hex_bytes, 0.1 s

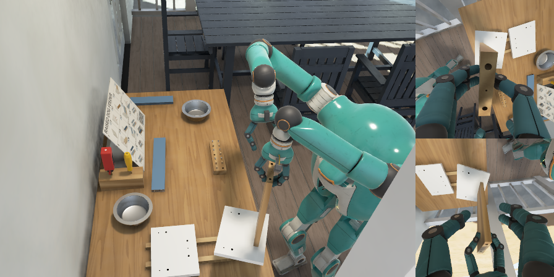R 218 817 846, 10 93 -35, 99 -7 11, 50, tips 0 -34 145, 12 33 146, -12 33 146. L 221 835 715, -7 100 -4, -97 -6 22, 11, tips 0 14 145, 12 -15 146, -12 -15 145. Base. Camera 1283, 2 68 73, 100 -4 0

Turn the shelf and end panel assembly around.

80080080080080080099F800800800800800800800800800800800800800800800FF0800800800800800800800800800800800800
